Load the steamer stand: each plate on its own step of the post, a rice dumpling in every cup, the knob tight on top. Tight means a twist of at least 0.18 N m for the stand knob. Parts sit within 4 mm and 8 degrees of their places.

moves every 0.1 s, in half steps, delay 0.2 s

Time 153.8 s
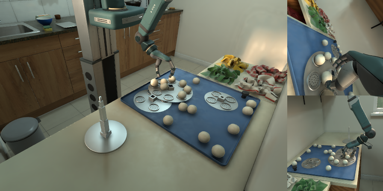C537 R527604446511593466590476464048t515515624i522578625m504579625e523480449

R488498492507514490500
R495500494503508494500
hold
hold
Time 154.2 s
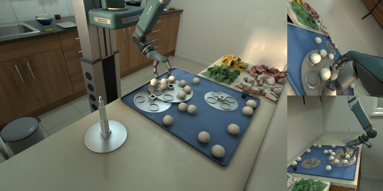C537 R525604445514594470583473452048t515515624i522578625m504579625e521482445

hold
R503502500498496504500
R508506500495490510500
R511510500494486514500
R514512501494482517500
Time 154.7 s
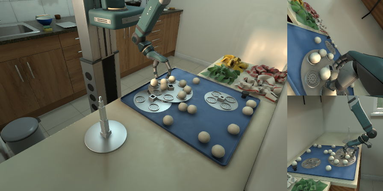C537 R525604444512594469585474454048t515515624i522578625m504579625e521481446

R514518501494484514500
R510522499495488510500t500505500i499495500m500495500
R507524499
R504522499t500505500
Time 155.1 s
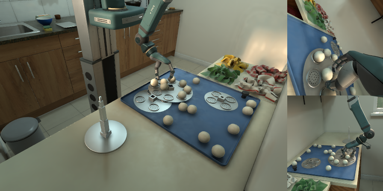C537 R528608444506594466592481466048t515515624i522578625m504578625e523481448

R503514500t500504500i500496500m500496500
Rt500504500i500496500m500496500
Rt500499500m500496500
Ri500501500m500496500
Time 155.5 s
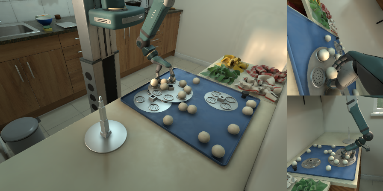C537 R529612444506594465593482467037t515520624i521573625m504573625e524484448

Rt500501500i501500500m500501500
Rt500506499i500498500m500501500
R499498501m500500499
R500486500m500499500
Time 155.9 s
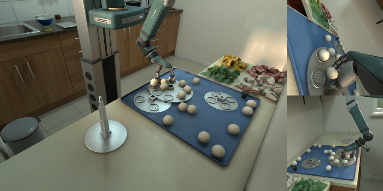C537 R529612444506594465593482467037t515519625i521572625m504570625e524484448

R501470499i500497500
R503454494499500501500
R508444485t500503500
R519452455498504504500
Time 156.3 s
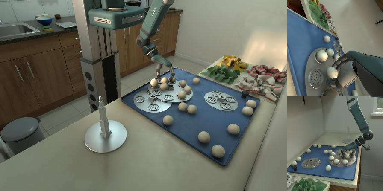C537 R529607444505594465593482467035t515522624i521572626m504571625e522477449

R527470429497506506500t500504500i500496499m500498500
R517486413497508508500
R499494414495510510500
R468498437495508510500
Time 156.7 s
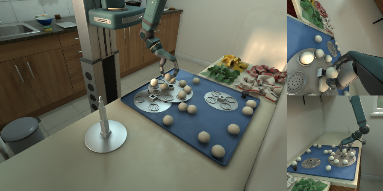C537 R533599433501593463592485465034t515522624i521571626m504570625e513465448

R443504465495508510500
R441520492495506507500
R453536505496502504500
R473538506497502503500
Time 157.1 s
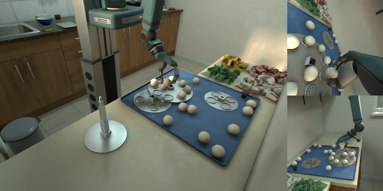C537 R525599421492592461591490459033t515522625i521571625m504570625e507466442

R490532501
R496520498
hold
hold
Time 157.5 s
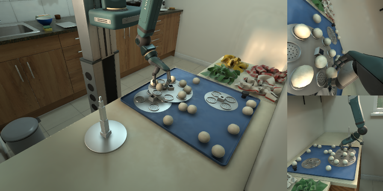C537 R520607422491591460590491458033t515522625i521571625m504569625e509474438

hold
R499506501497498500500
R497512503493498498500
R496514501490498495500
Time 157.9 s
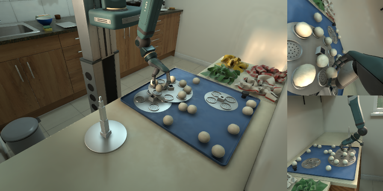C537 R519608422491591459591491459033t515522625i521571625m504569625e509475437

R496514501490498495500m500499500
R496510501t500501500i500499500
Rt500499500i500501500m500501500
R500502500t500497500i500504500m500504500
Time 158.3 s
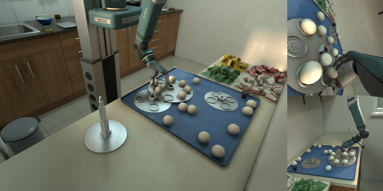C537 R519610422493588453591486461032t515522625i521571625m504569626e510481435

Rt500494500i500506500m500506500
R500500500t500487500i500513500m500513500
Rt500490500i500509500
hold
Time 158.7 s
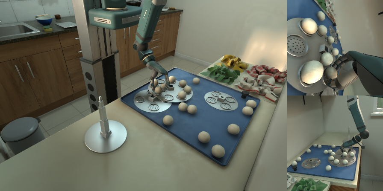C537 R519610422493588453591486461045t515517625i521577625m504576626e510481435

hold
R500504503t501507500i500495500m500495500
R498508504
Ri500495500
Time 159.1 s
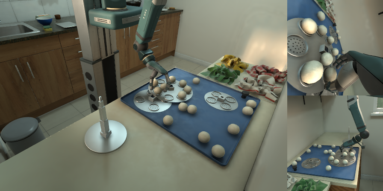C537 R519611422493588454591486461056t515511625i521582625m504582626e510482435

Rt500505500i500495500m500494500
Rt500504500i500495500m500494500
Rt500504500i500495500m500494500
Rt500504500i500495500m500494500
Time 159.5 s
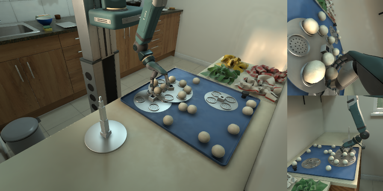C537 R519611423494588453591486461041t515518625i521575625m504575626e511483435

Rt500505500i500495500m500494500
Rt500500499i500499500m500494500
Rt500503499i500498499m500499499
Rt500505499
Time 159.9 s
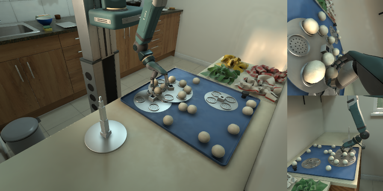C537 R519611423494588453591486461035t515520625i521572626m504569626e511483435

Rt500507499i500497499m500500499
hold
Rt500505499
hold
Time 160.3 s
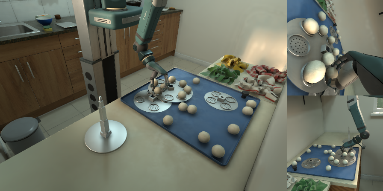C537 R518611423493588454591486461035t515521624i522571625m504570625e511483435

hold
R500496500
R499494501
R497498500
R497502500
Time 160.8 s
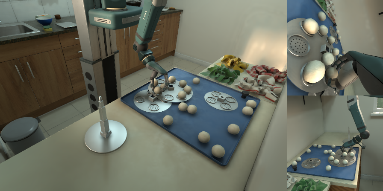C537 R518611423493588454591486461034t515522624i522571625m504570625e510482435

R497504500
Rt500503500i500498500
R500502500500500500500t500501500i500499500
R500500500t500499500i500501500m500501500
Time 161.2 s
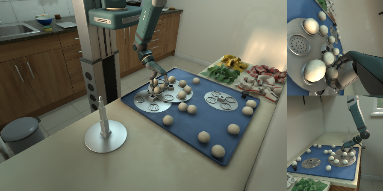C537 R518611423493588453591486460033t515522624i522571625m504570625e510483435

Rt500496500i500504500m500504500
Rt500495500i500506500m500506500
Rt500494500i500506500m500508500
Rt500496500
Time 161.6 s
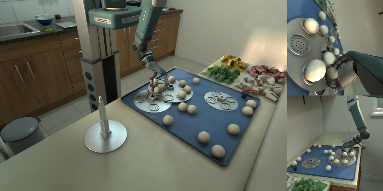C537 R518611423493588453591486460040t515519624i522574625m504573625e510483435

hold
hold
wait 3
R499486501
R497472503
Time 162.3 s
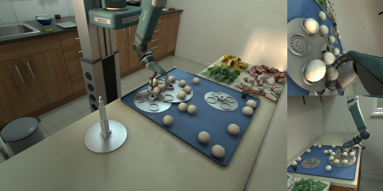C537 R518611423493588453591486460048t515515624i522578625m504578625e510483435

R495460507496494504500
R494458514491488508500
R495472518487484509500
R496490520483480511500
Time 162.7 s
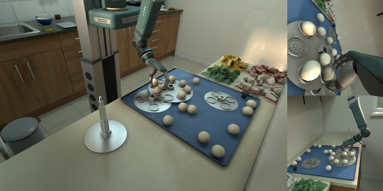C537 R517605424493587451592487464048t515515624i522578625m504578625e509475437

R498500521481478512500
R498502524480478511500
R498502524478478509500
R498502524477478510500
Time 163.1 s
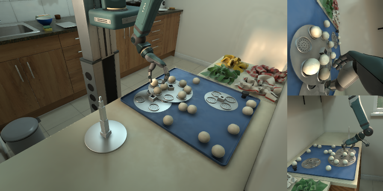C537 R517602428494579439597491479048t515515624i522578625m504579625e513479439

R496504525477478510500
R496504528477480508500
R494508538480480505500
R491512544483480505500
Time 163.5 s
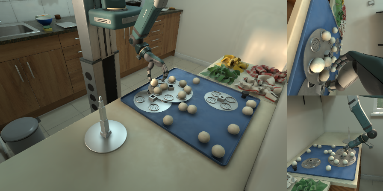C537 R516602433500567426600497497048t515515624i522578625m504579625e518488440

R491512541487484504500
R493508531494490500500
R497504517
hold
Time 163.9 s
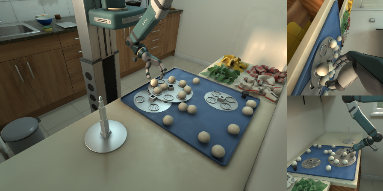C537 R515604442508559419599500510048t515515624i522578625m504579625e523500443

hold
R500516500
R500530500t500506500i499495500m500495500
R501534499
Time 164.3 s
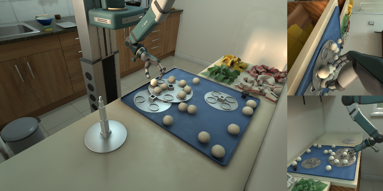C537 R515605443509559420599499511048t515515624i522578625m504579625e524502443

R500530500m500495500
R500518500t500504500i500496500m500495500
R500506500t500504500i500496500m500495500
Rt500499500i500499500m500495500
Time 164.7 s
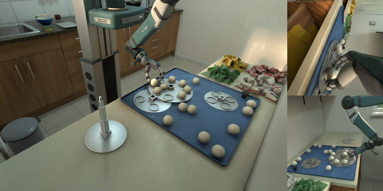C537 R514612443509559420599500511038t515520624i521574625m504573625e524509443

Rt500501500m500499500
Rt501504500i500499500
Rt501505499
R500498500t501505499i500498500m500499499
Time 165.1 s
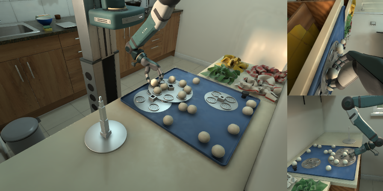C537 R515612443509559420599500511037t515520624i521572625m504570626e524509443

R500486500i500497499m500497499
R503470497
R510454488504502502500i500497500
R521450475508506500500t499504500
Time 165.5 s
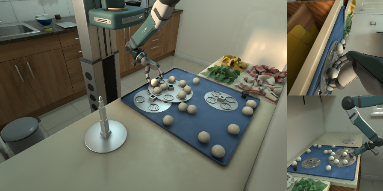C537 R515610443509559420599500511034t516522624i521571625m504571625e524505443

R540462452517512501500
R558478433524516500500
R562486426527518500500
R559492429528520498500
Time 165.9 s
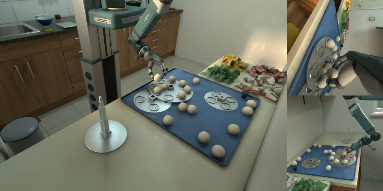C537 R521601435504566425600499505034t515522625i521571625m504570625e519481444

R553494434527522497500
R548496440526522495500t500505499i500497499m500498500
R543496446526522495500
R537496452524524494500
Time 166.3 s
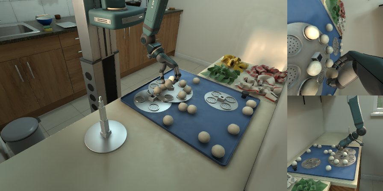C537 R533600420495580440599498489033t515522625i521571625m504570625e513468445

R533496456523524492500
R528498460523524492500
R524498464522524491500
R520498468520526489500
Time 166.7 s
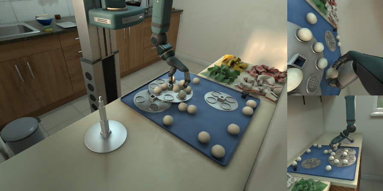C537 R541600410490590457596497471032t515523624i521570625m504570626e510464445

R515498472520526489500
R512498475519526488500
R511498479516526488500
R506498483516526488500
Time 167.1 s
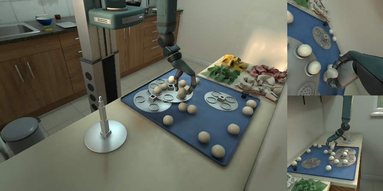C537 R545600404490596474588496452032t515523624i521570625m504570626e508464444

R502498485515528486500
R501498486515528486500
R497500491513528485500
R495500494513528485500
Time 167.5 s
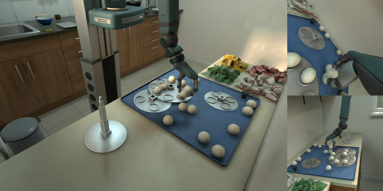C537 R546600401496599488575495434032t515523624i521570625m504569626e507465442

R492500497512526483500
R490500498511526482500
R487500501511526482500
R484500506511526482500
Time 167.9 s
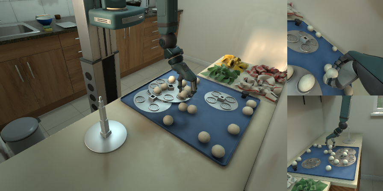C537 R546600400507600498559494420032t515523624i521570625m504569626e506465441

R481500509509526481500
R478500515508526479500
R475500517507526478500
R471502522507526478500
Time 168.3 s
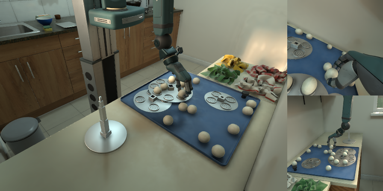C537 R543600402522598502541493409032t515523624i521570625m504569626e505465440

R468504527507524478500
R465506530504524477500
R463514534502522476500
R465526535502518479500
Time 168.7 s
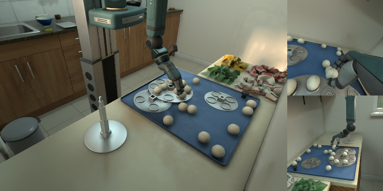C537 R537600407539592501521492403032t515523624i521570625m504569626e504468438

R477534522501512486500
R490534510
R497520503
hold
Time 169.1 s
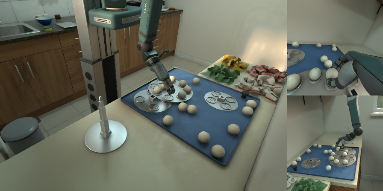C537 R531606413550586496508491401032t515523624i521570625m504569626e506478434

hold
R499506499503504497500
R499510499506508495500
R497512500507510493500
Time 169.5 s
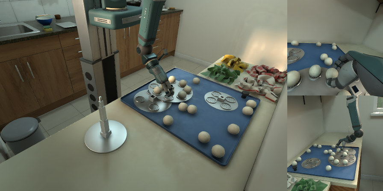C537 R531607413551586496508491401032t515523624i521570625m504569626e506479433

R497512500507508493500t500503499i500499500
R497508500t500501500m500499500
R499504499501502499500t500499500i500501500m500501500
Rt500497500i500503500m500504500
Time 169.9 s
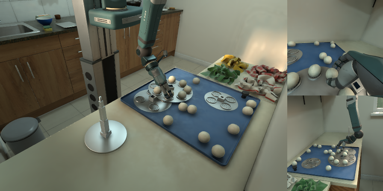C537 R531610413554584497501496400032t515523624i521570625m504569626e506482432

R500500500t500495500i500506500m500506500
Rt500489500i500511500m500512500
Rt500491500i500509500m500509500
hold
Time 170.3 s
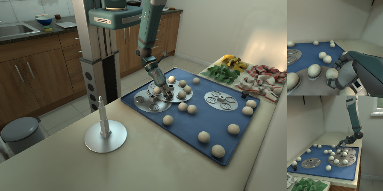C537 R531610413555584497501496400040t515519624i521574625m504574626e506482432

hold
R500486500
R500472503501498501500
R498460507501496507500
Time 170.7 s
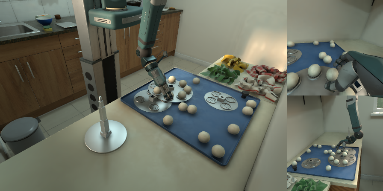C537 R531610413555584497501496400055t515512624i521582625m504582626e506481432

R498454513502492511500t501501500
R499468520505486517500t501505500i500497500m500498499
R499486523505482523500t500504500m500497499
R501494521506480524500t500504500m500498500
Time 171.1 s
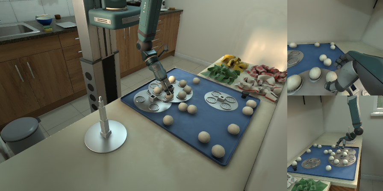C537 R530601415549587501506498400055t515512624i521582625m504582626e504469437

R499498523505478523500t500499500i500500501m500500501
R499500523502476523500t500504500i500498500m500499500
R499500523502476523500t500499500i500499500m500499500
R497504530502476520500i500499500
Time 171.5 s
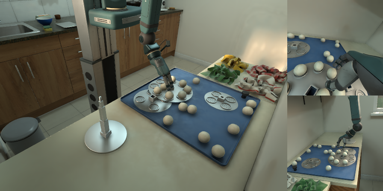C537 R529601420532594511521504402050t515515624i521579626m504580626e504463441

R496508537501476516500t500499500
R496512534501484510500
R498512527501492504500
R498508515500496500500
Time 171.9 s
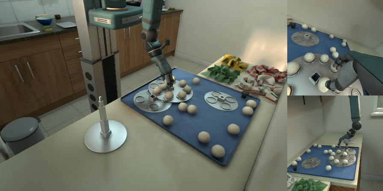C537 R528602427517597515537508408048t515515624i521578626m504579625e505461443

R500502506
hold
hold
R501514501
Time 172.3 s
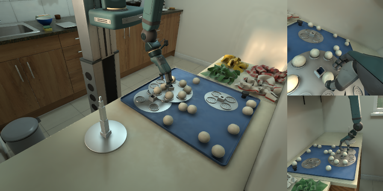C537 R527603430516597516540509409048t515515624i521578626m504579625e507462443

R500528503t500505500i500494500m500495500
R497534503
R497532503i500494500m500495500
R499520501t500504500i500494500m500495500
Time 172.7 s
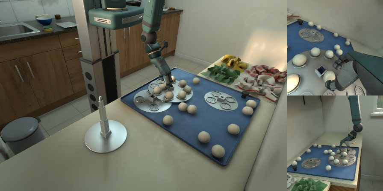C537 R527607430516597516540509409044t515517624i521576626m504577625e509468441

R500506500t500499500i500494500m500495500
Ri500499500m500495500
Rm500495500
Rm500495500
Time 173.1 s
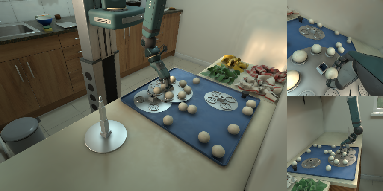C537 R527611430516597516540508409037t515519624i521570626m504570625e509470441

Rt500501500i500498500m500499500
R500498500t500506499i500495499
R500484500
R501468499m500499499
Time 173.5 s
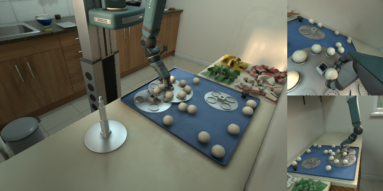C537 R527611430516597516540509409036t515517624i521570626m504567626e509470441

R509452495497500497500m500498499
R522444485496500493500
R546462471492502486500
R568486456488504478500
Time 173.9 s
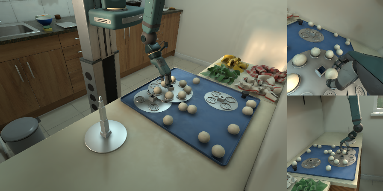C537 R528603429518597515540507408034t515519624i521569625m504568625e506461445

R580500448485504475500
R584502444483502472500
R584500444481502471500
R584502444483500472500
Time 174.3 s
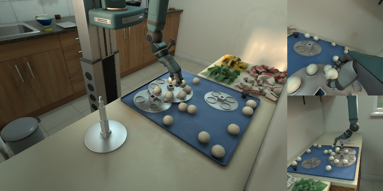C537 R544600419533594505537492408033t515520624i521568625m504567625e511467444

R583504445481500474500
R576508449483500475500
R555526462488500481500
R532542479492500488500
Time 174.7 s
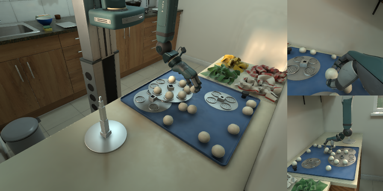C537 R563600406551586493533473410033t515520624i521568625m504567625e516478442

R513546491
R503538497
R500522500
hold
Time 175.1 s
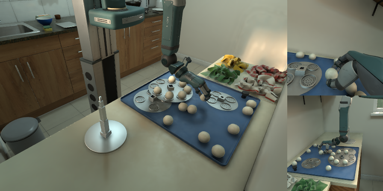C537 R570608402557582489531466411033t515520624i521568625m504567625e519490440

hold
R497500500
hold
hold
R500506500
